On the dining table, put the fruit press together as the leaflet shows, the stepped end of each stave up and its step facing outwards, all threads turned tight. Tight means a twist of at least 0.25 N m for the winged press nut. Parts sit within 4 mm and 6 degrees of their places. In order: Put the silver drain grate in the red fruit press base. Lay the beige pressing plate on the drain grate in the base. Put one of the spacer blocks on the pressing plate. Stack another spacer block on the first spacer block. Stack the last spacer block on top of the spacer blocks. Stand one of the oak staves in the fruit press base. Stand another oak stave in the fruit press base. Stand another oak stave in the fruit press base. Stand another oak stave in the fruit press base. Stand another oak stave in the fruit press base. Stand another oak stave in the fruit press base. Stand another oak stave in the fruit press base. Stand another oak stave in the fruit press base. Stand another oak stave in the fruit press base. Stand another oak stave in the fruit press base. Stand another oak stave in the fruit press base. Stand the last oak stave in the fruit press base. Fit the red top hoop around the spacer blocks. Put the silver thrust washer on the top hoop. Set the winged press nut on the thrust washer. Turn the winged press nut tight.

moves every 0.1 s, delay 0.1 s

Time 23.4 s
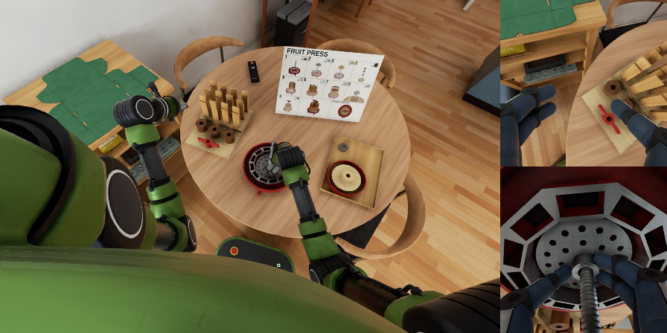C565 R521705348471595509464498407027t500477645i512521646m488522647e553653242 L427654374473582550588500547065t500541645i512459647m488459647e448654267

R501497498t500492500i500509500m500509499
R505492497t500488501i500512501m500512500
R512485495t500490500i500510501
R521477493500501500500
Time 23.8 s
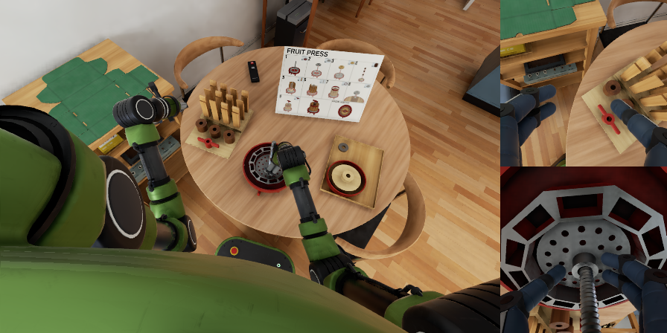C565 R523703347471595509464498407049t500466646i512532647m488533647e553653241 L427654374473582550588500547065t500541645i512459647m488459647e448654267

R529472491500503500500t500497500i500503500m500503500
R542475490500508500500
R554480490500513500500
R564487490500516500500
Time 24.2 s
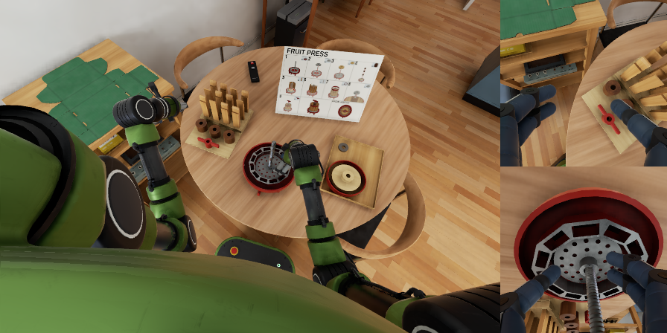C565 R535695344472595512457498410054t500464646i512535647m488535647e555654237 L427654374473582550588500547065t500541645i512459647m488459647e448654267

R568491490501517499500
R569495490501517499500
R569498490500518499500
R570499491500518499500
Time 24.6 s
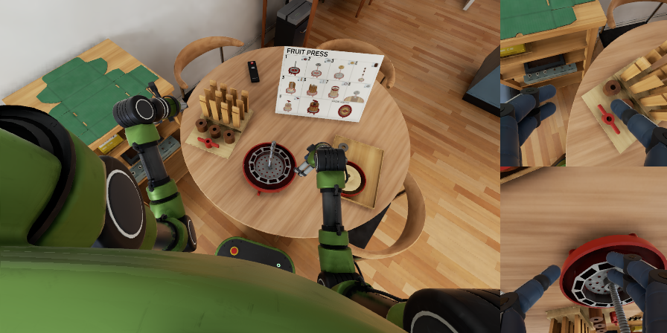C565 R558692342474595518440499420054t500464646i512535647m488535647e556654233 L427654374473582550588500547065t500541645i512459647m488459647e448654267

R570501491500518499500
R570503492501518499500
R569505491501518499500
R566507492500517499500
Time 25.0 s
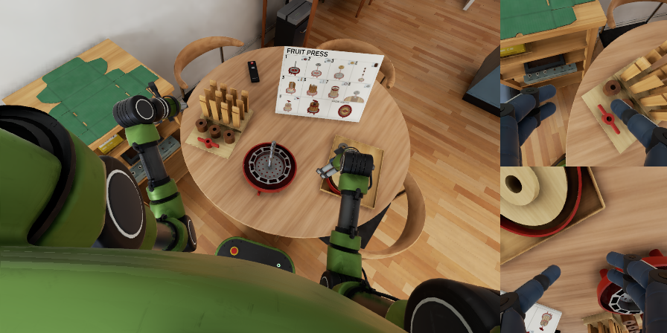C565 R579693340478595522426499432054t500464646i512535647m488535647e557654232 L427654374473582550588500547065t500541645i512459647m488459647e448654267

R563510492500516499500
R555514494500515499500
R545518494500513499500
R528522496500509499500
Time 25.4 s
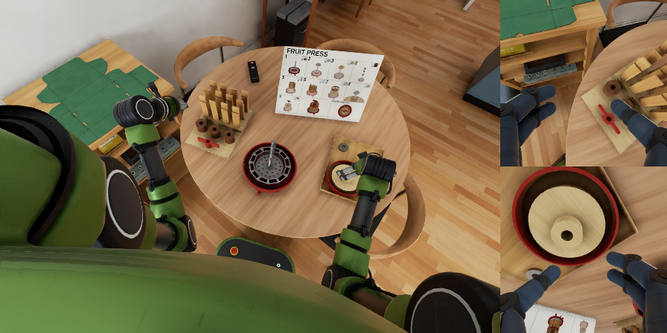C565 R599697337483595526415499447054t500464646i512535647m488535647e559654235 L427654374473582550588500547065t500541645i512459647m488459647e448654267

R514522498
R504516499
hold
hold
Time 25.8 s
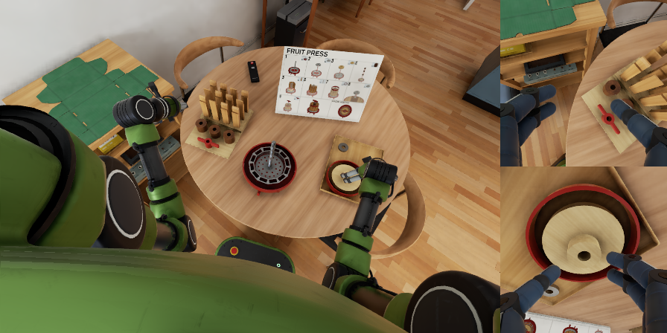C565 R604704337485595527412500452054t500464646i512535647m488535647e559654236 L427654374473582550588500547065t500541645i512459647m488459647e448654267

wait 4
R499500499
hold
hold
R499504500
R499509500
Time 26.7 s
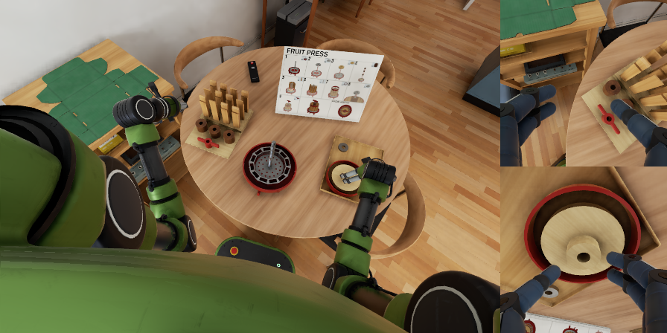C565 R604704337485595527412500452054t500464646i512535647m488535647e559654236 L427654374473582550588500547065t500541645i512459647m488459647e448654267

R499513500
R500514500
R500513499
R500512499
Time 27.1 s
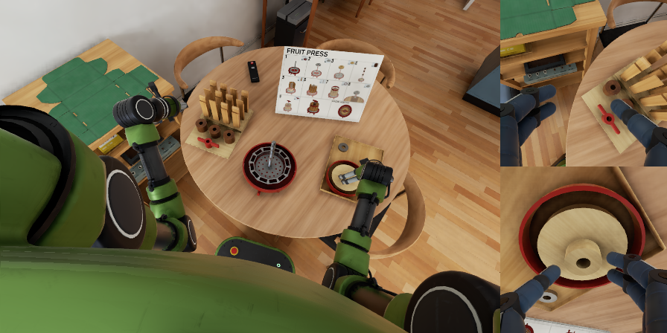C565 R604708337485595527412500452054t500464646i512535647m488535647e559654236 L427654374473582550588500547065t500541645i512459647m488459647e448654267

R500508499
hold
hold
R500500499
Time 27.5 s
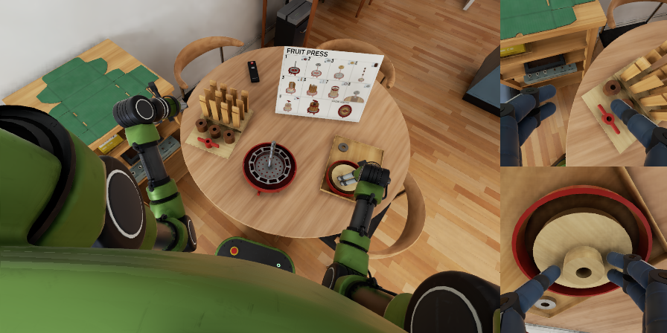C565 R604711337485595527412500452054t500464646i512535647m488535647e559654236 L427654374473582550588500547065t500541645i512459647m488459647e448654267

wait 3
R500500499t500504500i500496500m500496500
Rt500512500i500489500m500488500
Rt500504499i500496499m500497499
Rt500510498i500491499m500493499
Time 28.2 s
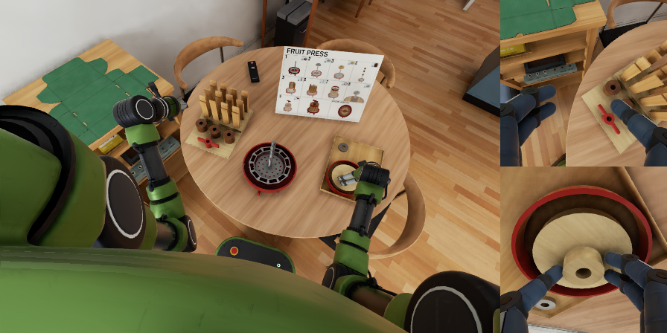C565 R604711337485595527412500452042t500470646i512529646m488529647e559654236 L427654374473582550588500547065t500541645i512459647m488459647e448654267

Rt500513496i500490498m500491498
R500500499t500514496i500489498m500489498
Rt500515495i500487497m500488497
Rt500515496i500487497m500488497
hold
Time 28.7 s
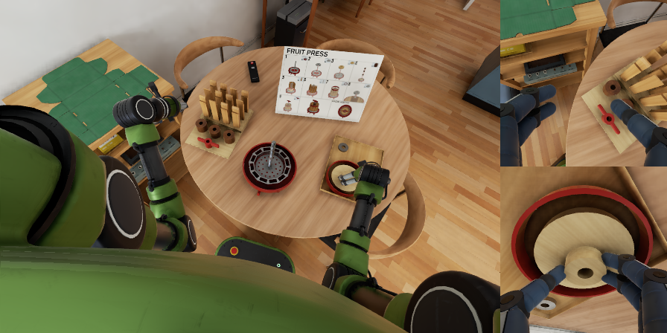C565 R604711337485595527412499452038t500473644i512528646m488527646e559654236 L427654374473582550588500547065t500541645i512459647m488459647e448654267

hold
R500492500
R499483500
R497471500500499500500
R494462500500497500500
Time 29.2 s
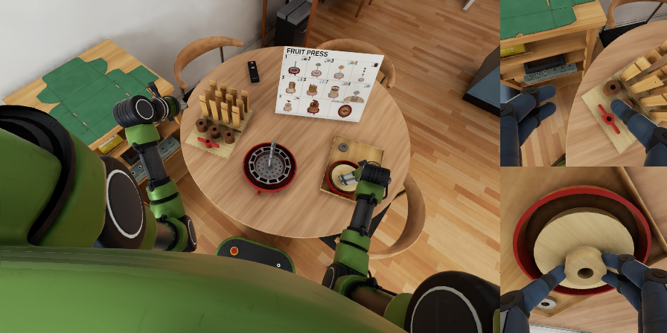C565 R604708337485595527412500452038t500473645i512528646m488527646e559654236 L427654374473582550588500547065t500541645i512459647m488459647e448654267

R486453501500494500500
R477447503500491500500
R468444504500489500500
R462443504500488500500
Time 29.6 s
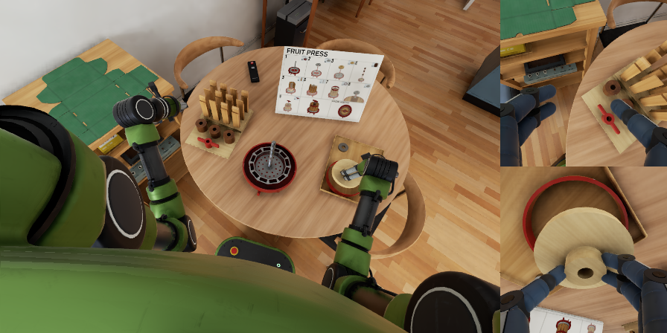C565 R599693338483595526416500446038t500473645i512528646m488527646e559654236 L427654374473582550588500547065t500541645i512459647m488459647e448654267

R458444504500487500500
R456445505500487501500
R454448505500487501500
R452450505500487501500
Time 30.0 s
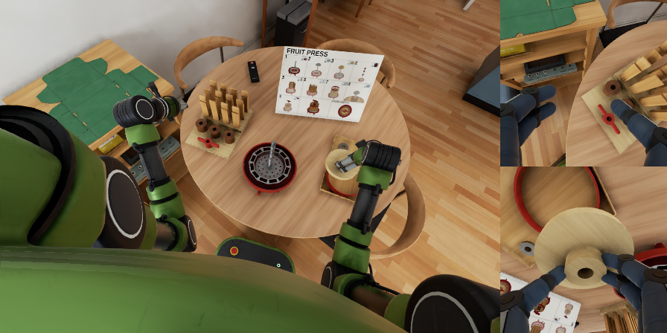C565 R585675339480595523424500435038t500473645i512528646m488527646e559653239 L427654374473582550588500547065t500541645i512459647m488459647e448654267

R450452506500487501500
R448453506500487500500
R446456506500487500500
R444458506500488500500
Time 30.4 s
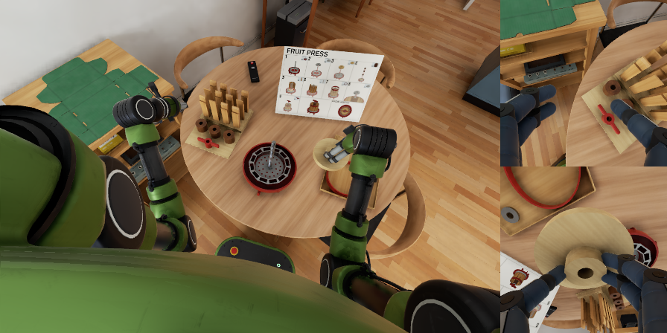C565 R568659342477595520435500424038t500473645i512528646m488527646e558652246 L427654374473582550588500547065t500541645i512459647m488459647e448654267

R442461507500488501500
R440464507500488501500
R438468507500487501500
R438473506500487501500
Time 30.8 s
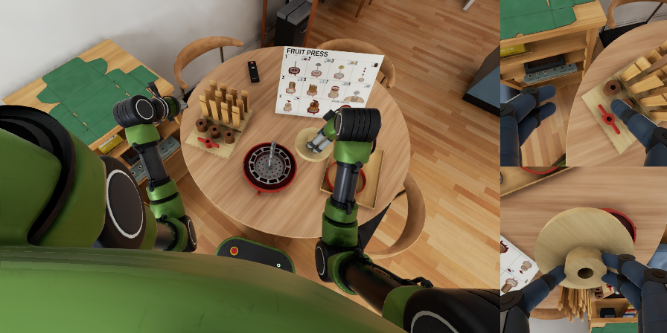C565 R548647344475595517446500416038t500473645i512528646m488527646e554650256 L427654374473582550588500547065t500541645i512459647m488459647e448654267

R439481506500488501500
R443489506500489501500
R452501505500491501500
R463511503500492501500
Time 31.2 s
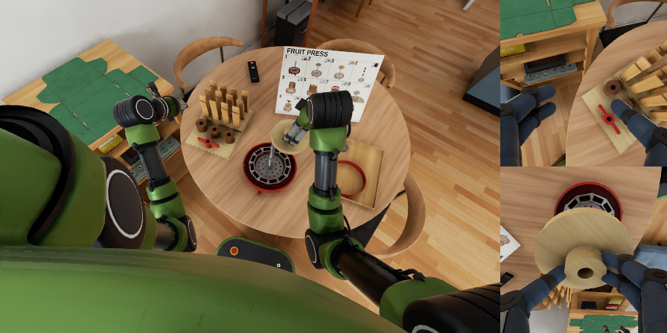C565 R528641346472595513458500409038t500473645i512528646m488527646e548647262 L427654374473582550588500547065t500541645i512459647m488459647e448654267

R478518501
R490520500
R498514499
hold
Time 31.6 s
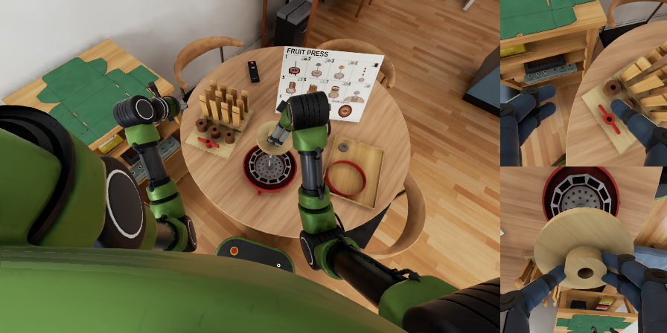C565 R521647347471595511463500407038t500473645i512528646m488527646e548648260 L427654374473582550588500547065t500541645i512459647m488459647e449654267

hold
hold
hold
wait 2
R501499498
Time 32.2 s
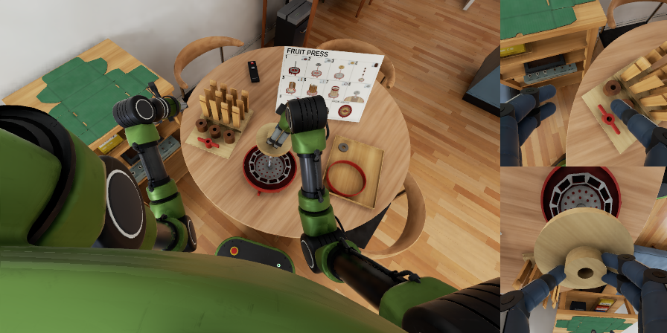C565 R521648347471595511463500407038t500473645i512528646m488527646e548648259 L427654374473582550588500547065t500541645i512459647m488459647e448654267

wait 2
R501499499i500487497m500487496
R502501499499500499500
R502503500
R502505500498500499500
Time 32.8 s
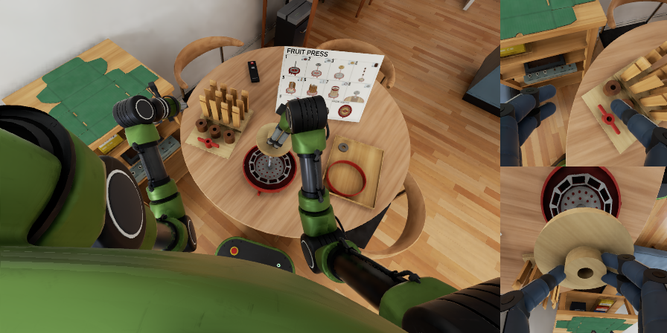C565 R521648347472595510463499407038t500473645i512528646m488527646e548648259 L427654374473582550588500547065t500541645i512459647m488459647e448654267

R501505499
R501505499
R501505498
R501505499
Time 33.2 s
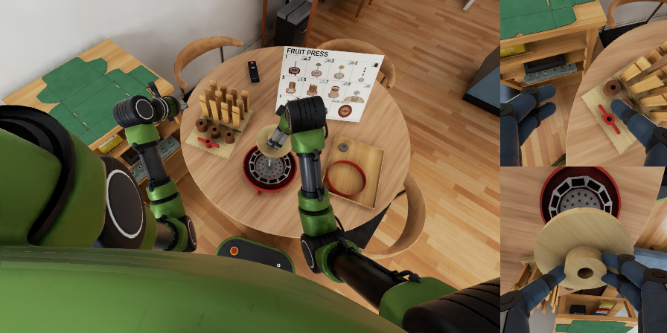C565 R521650347472596509463498407038t500473645i512528646m488527646e548649259 L427654374473582550588500547065t500541645i512459647m488459647e448654267

R501505499
R500505499
hold
hold
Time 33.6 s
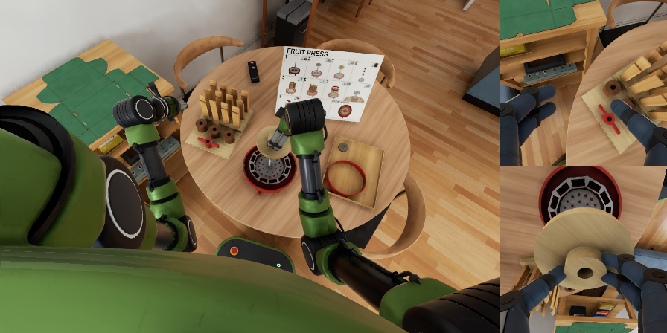C565 R521653347472596509463498407038t500473645i512528646m488527646e548649258 L427654374473582550588500547065t500541645i512459647m488459647e448654267

R501500499
hold
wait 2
R500507498
R500516498501500501500
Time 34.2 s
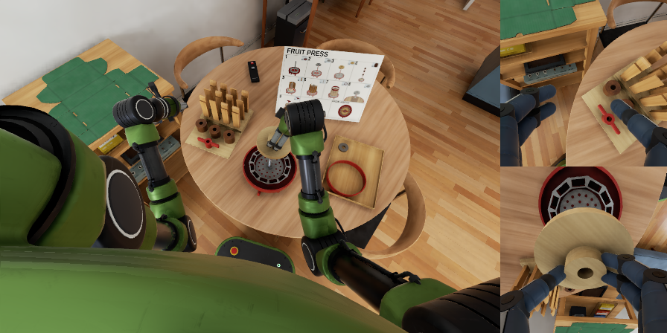C565 R521653348472596509463498407038t500473645i512528646m488527646e548649258 L427654374473582550588500547065t500541645i512459647m488459647e448654267

R500525498
R501530499501500502500
R501533499
R501534499501500502500
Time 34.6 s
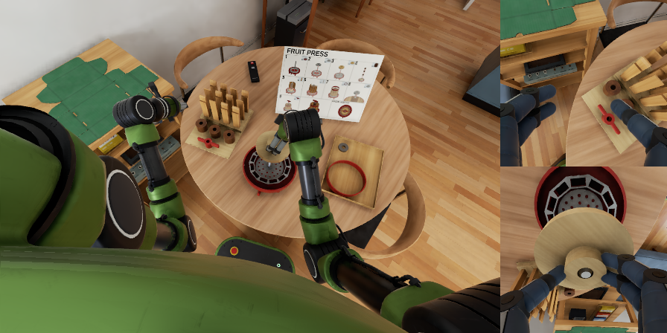C565 R521663347471595510463498407038t500472645i512528646m488527646e550651252 L427654374473582550588500547065t500541645i512459647m488459647e448654267

R501534499
R501534498t500514497
R501533498
R501534498
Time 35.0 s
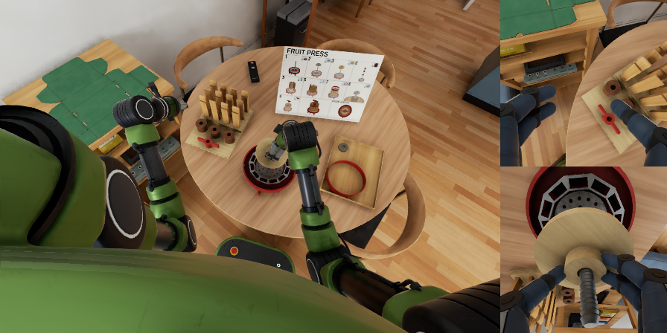C565 R521675347470595510463498407038t500472645i512527646m488527646e551652247 L427654374473582550588500547065t500541645i512459647m488459647e448654267

R500533499
R500534499
R500533499500500499500
R500531499
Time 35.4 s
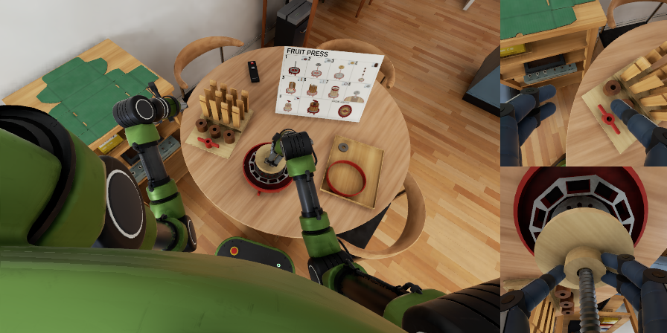C565 R521686348470595510463498407038t500472645i512527646m488527646e552653244 L427654374473582550588500547065t500541645i512459647m488459647e448654267

R500527499
R501521499500500499500
R501515499
R501509499500500499500
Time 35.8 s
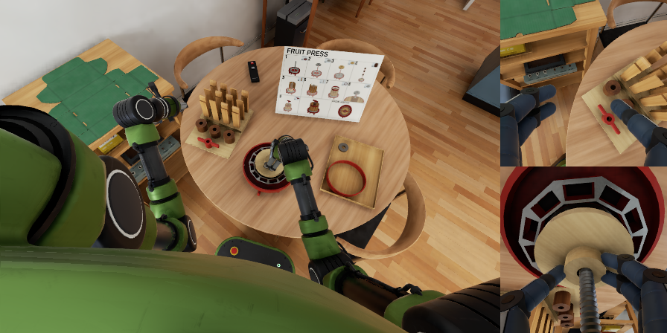C565 R521695348471595510463498407038t500472645i512527646m488527646e552653243 L427654374473582550588500547065t500541645i512459647m488459647e448654267

R500504499
R500501499
hold
hold
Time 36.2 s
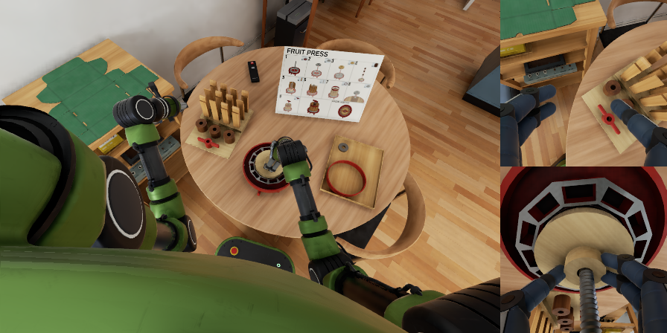C565 R521696348471595510463499407038t500472645i512527646m488527646e552653243 L427654374473582550588500547065t500541645i512459647m488459647e448654267

hold
R500501499t500511497i500491498m500491497 L508506501501499501500t500499500i500501500m500501500
Rt500504499i500497499m500497499 L517514503502498501500
Rt500499500i500501500m500501500 L528524505504497502500
R501500499t500498500i500502500m500502500 L536530508505497503500
R501499499t500497500i500503500m500503500 L543535510506496504500
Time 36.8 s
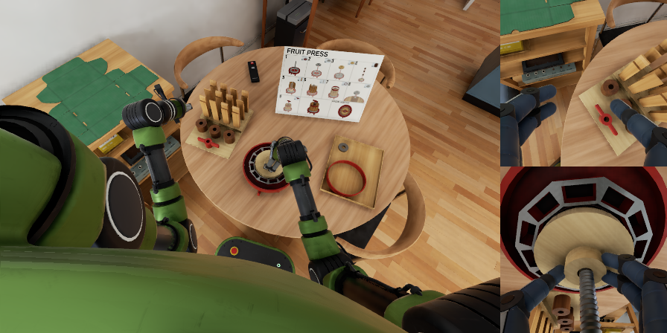C565 R521696348471595510463499407041t500471645i512529646m488528646e552653243 L433660375470581551587500549063t500541645i512460647m488460647e450654262

R502497499t500496500i500504500m500504500 L549539511507495504500
R506492497t500493500i500507500m500506500 L552541512508495504500
R511485495t500495500i500505500 L554541512508495504500
R519476492500501500500m500503501 L554541513508496504500
